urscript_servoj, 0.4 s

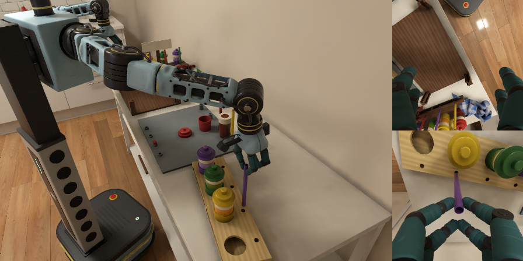R joints 84 108 -99 51 107 -74 -127, 184 -781 215, 14 -3 -99, 38 92 3, 7, tips 19 -10 131, 19 13 131, -19 6 130, -19 -6 130. L joints 83 65 -75 125 -90 99 -172, 395 233 297, 4 3 -100, -62 78 0, 112, tips 19 66 131, 19 -66 131, -19 -66 131, -19 66 131. Torso joints 753. Base. Camera -314 -1065 707, 59 59 -55, 68 -73 -5
servoj([1.4733, 1.8804, -1.7302, 0.8949, 1.8640, -1.2916, -2.2082]) # right
rq_move(240) # right
set_thumb([0.019, -0.010, 0.131]) # right
set_index([0.019, 0.013, 0.131]) # right
set_middle([-0.019, 0.006, 0.130]) # right
set_ring([-0.019, -0.006, 0.130]) # right
servoj([1.4478, 1.1368, -1.3140, 2.1849, -1.5774, 1.7253, -3.0040]) # left
rq_move(0) # left
set_thumb([0.019, 0.066, 0.131]) # left
set_index([0.019, -0.066, 0.131]) # left
set_middle([-0.019, -0.066, 0.131]) # left
set_ring([-0.019, 0.066, 0.131]) # left
set_torso([0.753])
set_base([0.000, 0.000, 0.0000])

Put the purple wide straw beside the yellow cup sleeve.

servoj([1.4943, 1.8576, -1.8503, 0.8756, 1.9332, -1.2160, -2.2302]) # right
rq_move(255) # right
set_thumb([0.019, -0.002, 0.127]) # right
set_index([0.019, -0.002, 0.125]) # right
set_middle([-0.019, -0.005, 0.125]) # right
set_ring([-0.019, 0.004, 0.125]) # right
